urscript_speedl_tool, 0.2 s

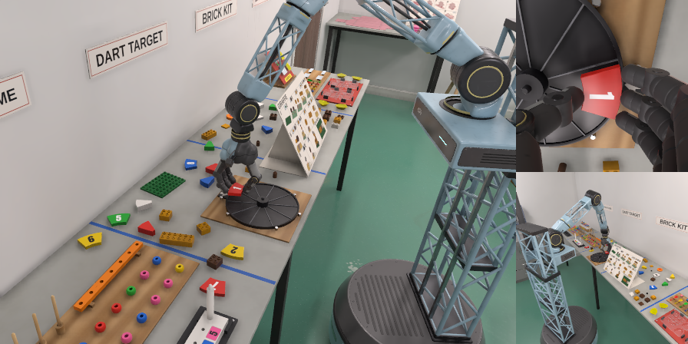R -20 770 1144, -2 100 1, -93 -2 36, 40, tips 0 -32 175, 30 29 178, 0 31 178, -30 28 177. Base. Camera 826, 3 53 85, 100 -6 0

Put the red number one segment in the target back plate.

speedl(in_tool([-0.001, -0.002, 0.012, 0.00, 0.00, 0.00]), a=5)
rq_move(212)
set_thumb([0.000, 0.000, 0.000])
set_index([0.000, 0.000, 0.000])
set_middle([0.000, 0.000, 0.000])
set_ring([0.000, 0.000, 0.000])
set_base([0.000, 0.000, 0.00])
